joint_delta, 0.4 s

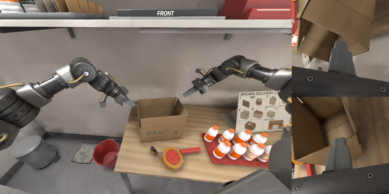R joints 111 68 -111 84 -56 49 -126, 544 -412 286, 17 74 -65, 94 -32 -12, 0. L joints 91 10 -75 81 -69 11 82, 559 -78 283, -2 -61 -79, 99 10 -10, 0. Torso joints 752. Base. Head -17 38. Camera 133 -26 661, 76 -23 -61, -30 -96 0

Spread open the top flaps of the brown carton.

R551409526674443279682501 L567361448451494491521500 B500500500
